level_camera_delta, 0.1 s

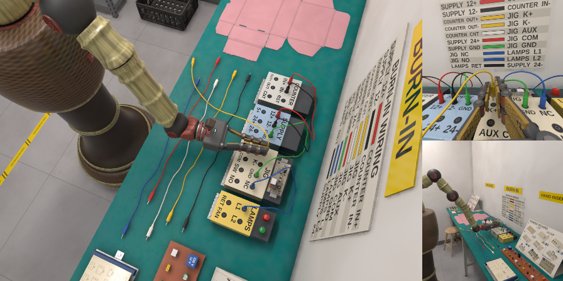R 121 791 311, 96 4 -27, -27 0 -96, 10. Base. Camera 895, -4 92 39, 100 5 0

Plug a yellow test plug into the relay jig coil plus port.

R499509501499500499490 B500500500
